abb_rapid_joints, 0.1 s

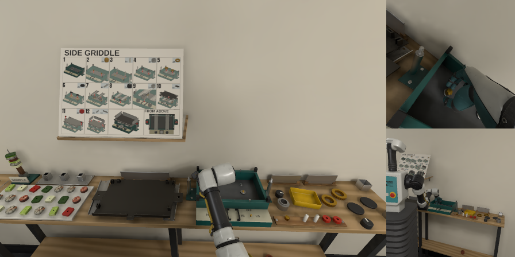R joints 32 -1 75 -9 -70 13, 614 -242 44, 0 1 -100, 98 -22 0, 26, tips 15 26 124, 23 67 126, 6 67 125, -10 41 66, -22 39 60. Torso joints 391. Base. Head -13 28. Camera 88 -24 680, 85 -20 -49, -23 -97 0
MoveAbsJ [32.1,-1.2,75.2,-9.1,-70.4,13.2], vmax, fine, tool0;
g_MoveTo 25.5;
Set_thumb [14.9,26.5,124.2];
Set_index [23.5,67.2,125.9];
Set_middle [6.5,66.8,125.0];
Set_ring [-9.9,40.6,66.1];
Set_little [-21.6,39.3,59.8];
Set_torso [391.2];
Set_base [0.0,0.0,0.0];
Set_head [-13.1,28.1];

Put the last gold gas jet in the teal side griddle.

MoveAbsJ [31.3,1.1,82.5,-6.8,-77.0,12.0], vmax, fine, tool0;
g_MoveTo 25.8;
Set_thumb [15.1,26.5,124.3];
Set_index [23.5,67.9,125.9];
Set_middle [6.5,66.7,125.0];
Set_ring [-10.0,40.6,65.8];
Set_little [-21.4,39.0,59.8];
